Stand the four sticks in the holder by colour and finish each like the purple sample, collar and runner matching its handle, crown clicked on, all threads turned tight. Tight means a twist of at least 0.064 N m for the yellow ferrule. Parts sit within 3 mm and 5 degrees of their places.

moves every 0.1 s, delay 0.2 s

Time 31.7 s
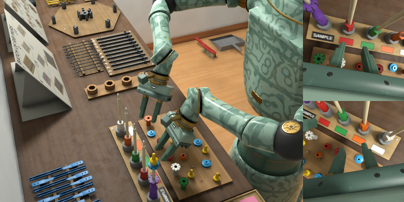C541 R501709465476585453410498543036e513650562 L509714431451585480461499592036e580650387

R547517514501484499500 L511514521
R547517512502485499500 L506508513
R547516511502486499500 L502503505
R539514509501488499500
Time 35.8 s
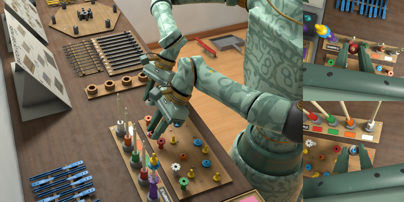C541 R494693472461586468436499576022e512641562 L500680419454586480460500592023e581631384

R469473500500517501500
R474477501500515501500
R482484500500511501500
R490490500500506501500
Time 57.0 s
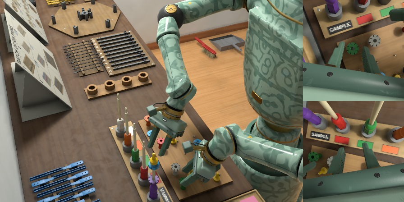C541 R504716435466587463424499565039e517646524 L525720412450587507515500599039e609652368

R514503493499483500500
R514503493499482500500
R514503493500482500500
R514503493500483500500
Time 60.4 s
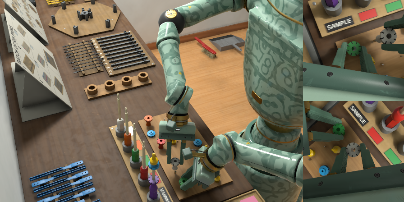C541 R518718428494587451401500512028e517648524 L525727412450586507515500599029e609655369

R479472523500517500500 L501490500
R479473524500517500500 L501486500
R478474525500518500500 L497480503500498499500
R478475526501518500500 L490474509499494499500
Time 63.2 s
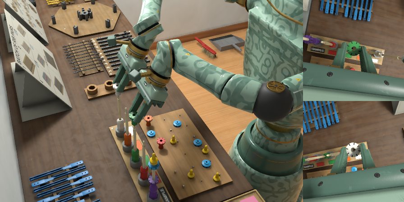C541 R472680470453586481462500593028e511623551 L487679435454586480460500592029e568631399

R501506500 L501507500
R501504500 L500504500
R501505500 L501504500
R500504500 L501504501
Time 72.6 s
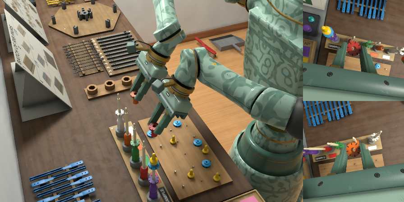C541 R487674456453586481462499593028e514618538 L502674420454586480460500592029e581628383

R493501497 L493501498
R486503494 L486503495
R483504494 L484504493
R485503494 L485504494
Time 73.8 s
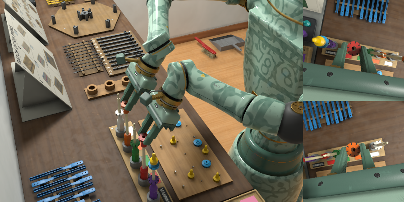C541 R480683453453586481462499592028e513624534 L495683417454586480460500592029e579634386

hold
hold
hold
R500506501 L501507500
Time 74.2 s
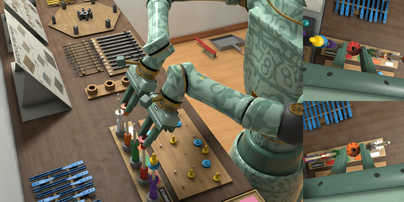C541 R480684453453586481462499592028e513625534 L494684417454586480460500592029e579635386

R500515501 L501515500
R500524500 L500524500
R501529500 L500529501
R501532500 L501531501
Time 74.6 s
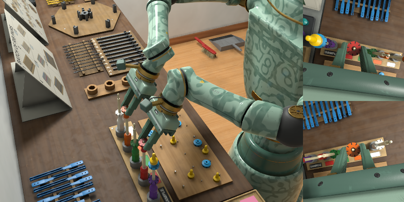C541 R480690453453586481462499592028e513629533 L494691417454586480460500592029e579639386

R501531500 L501531500
R501524500 L500525500
R500517501 L501517501e500506502
R501511501 L501511501
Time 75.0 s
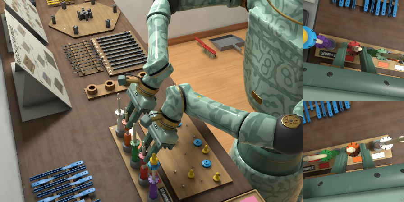C541 R480704453453586482462499592028e513637532 L494704417454586480460500592029e579646387

R501506500 L500505500
L501503500
hold
hold
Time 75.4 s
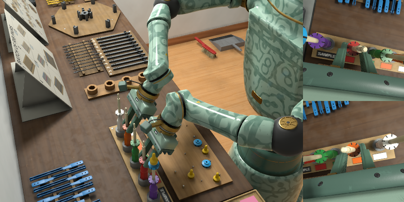C541 R480707453453586481462499592028e514639532 L494707417454586480460500592029e578647388

hold
R500500501500500500511 L501500500500500500510
hold
hold
R501499500
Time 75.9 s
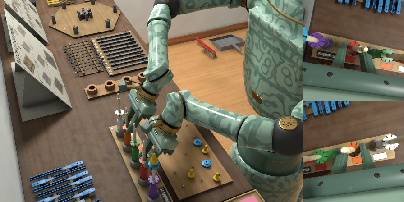C541 R480707453453586481462499592039e513639532 L495708417454586480460500592039e579647388

R503499501 L502498502
R507498503 L507498503
R512497506 L513497505
R518495508e498491507 L518495507
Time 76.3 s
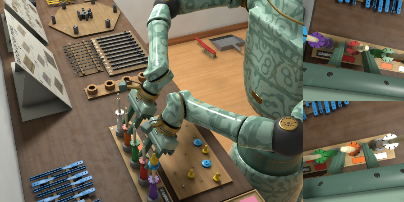C541 R480707453453586481462499592039e513638532 L495707417454586480460500592039e579647387

R524497510500501500500e498491507 L520496510500504500500
R530502514500504500500e498495507 L522499515500510500500
R535507519500507499500e498498507 L524503519500514500500
R540511524500508499500 L524506522500516500500
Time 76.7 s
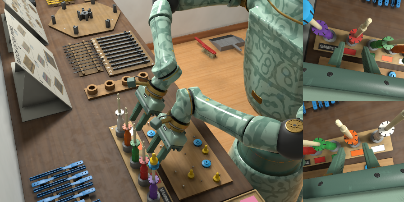C541 R489706457452586482463500593039e512635536 L503706421452586482465500594039e583646383

R542515528500508500500 L524508524500517499500
R542517529500509500500e501501498 L525509525500517499500
R540520530501509500500e501498494 L525510525500517500500
R538521531501509500500e501505494 L525511524501518500500
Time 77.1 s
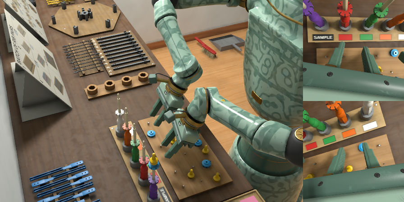C541 R507711468451586486474501597039e512636538 L513709431450586494489501599039e587649380

R530519528501508499500e501509496 L523511524501518500500
R520515522501506499500e501504495 L523510525500517500500
R512510514e501499495 L524511525500517500500
R505504506500501500500 L523511524500517500500
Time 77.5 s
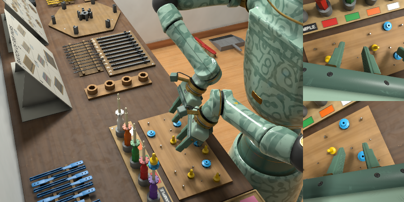C541 R521720480450586493487501599039e512638536 L524714442450586508516501599039e590653379

L523511524500517500500
L523511524501517500500
L520510521501515499500
L515508515500511499500
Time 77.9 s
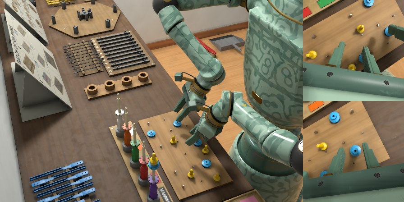C541 R523722483449586493488501599039e513638535 L534719453453586520541501591039e591656379

L508504509500506500500
hold
L501500501500501500500
hold
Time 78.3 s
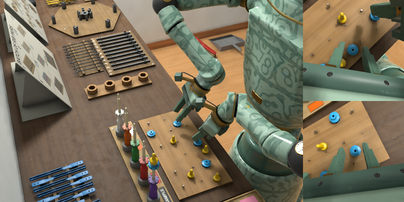C541 R523722483450586493488501599039e513638535 L539722459457586526554501584039e591658380

hold
R501509500e502502494 L501508500
R501517500e503504489 L501517501
R501519499e503505488 L500520500
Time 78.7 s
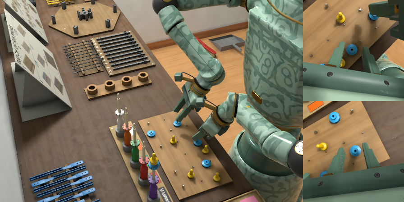C541 R523722482450586493488501599039e513638534 L539723459457586527554501584039e591658380

R500517500e503505490 L500518500
R500512500e502503493 L500512500
R501507501 L501507500
hold
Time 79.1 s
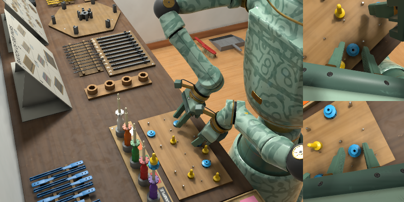C541 R523731482449586494488501599039e514640530 L539731459457586527554501584039e592663382

hold
R500500500
hold
R500499500500500500461 L500500500500500500461
hold
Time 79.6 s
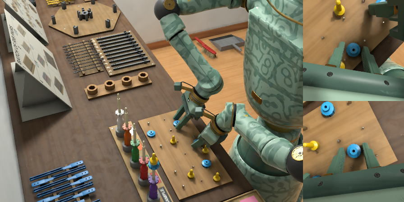C541 R523732482450586493488501599039e514640530 L540732459457586527554501584039e592664382

hold
R501500500
R501499500
R500493500
R499486499 L501499501
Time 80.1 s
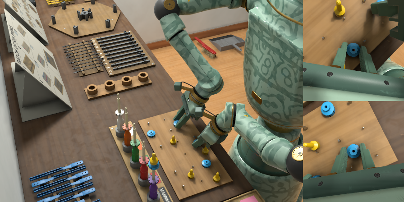C541 R523732482450586493488501599028e514640530 L539732459457586527554501584028e592664382

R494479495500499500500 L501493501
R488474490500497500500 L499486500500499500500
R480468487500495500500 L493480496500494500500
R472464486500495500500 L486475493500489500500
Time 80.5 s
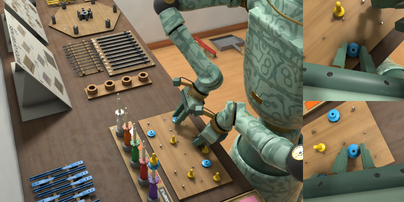C541 R520723480450586492486501599028e513634532 L539729459457586526554501584028e592662381

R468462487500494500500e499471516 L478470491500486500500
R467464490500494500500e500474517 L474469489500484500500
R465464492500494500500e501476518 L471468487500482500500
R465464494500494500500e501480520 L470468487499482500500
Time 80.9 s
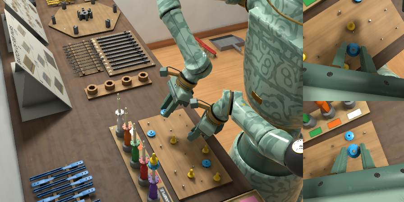C541 R507707475451586489477500597028e513622539 L531717455452586518535500594029e588655381

R465465496500494501500e502482517 L470469486499482500500
R465465497499494501500e502485517 L470469486500482500500
R465465498499495500500 L470470486500483500500
R466467499500495500500 L469470486500483500500
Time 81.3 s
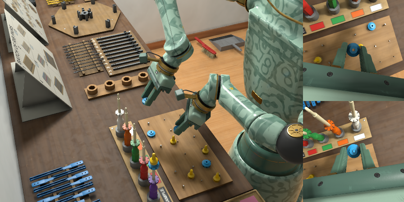C541 R491691473452586484468500595028e513614547 L517703448450586504508500600028e581646384

R473474500500496501500 L469469486500482500500
R482483501500497501500 L470470486499482500500
R491491500 L470471486499483501500
L471472486500483501500
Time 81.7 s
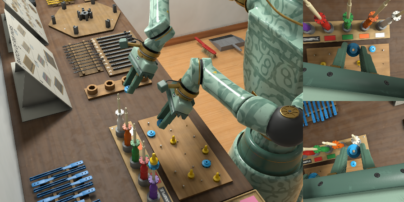C541 R479680473453586481462499593028e514610551 L504690442451587491481500598028e575637390

R501500500 L478479489500487501500
L485485493500491500500
L493492497
L498497500500499501500
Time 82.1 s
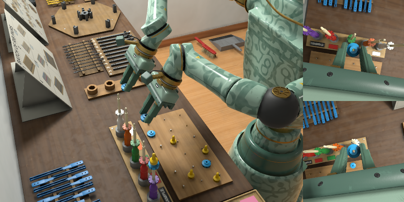C541 R478680472453586481462499592028e514610551 L493680437454587481461499592028e570631396

hold
hold
R494501498 L495501497
R488502495 L488503494
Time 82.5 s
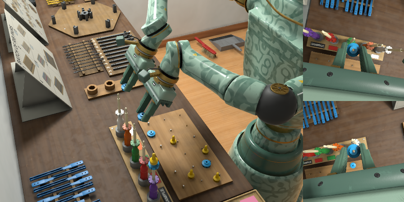C541 R478680472453586481462499592028e514610551 L493680437453586481460499592028e570631397

R486503493 L486504494
R487503494 L488504494499500500500
R493504497 L493503497
R498504500 L498504500
